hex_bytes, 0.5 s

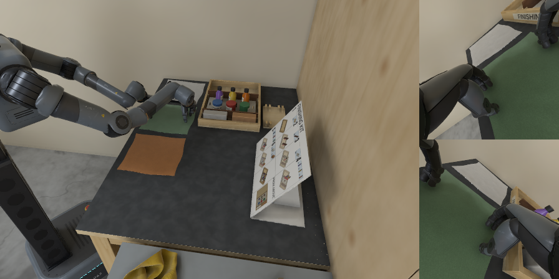R -110 839 1191, -3 100 1, 16 0 99, 44, tips 17 17 123, 26 77 125, 6 77 124, -13 40 67. L -296 836 1223, 3 100 -1, -17 0 -98, 44, tips 17 -16 124, 26 -77 125, 6 -77 125, -13 -40 66. Base. Camera 1679, 1 64 77, 100 -1 0

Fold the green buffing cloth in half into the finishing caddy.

7FB80482E8008008008AC8008008008008008008008008008008008007FB7FF8348008008008B8800800800800800800800800800800800800800800800
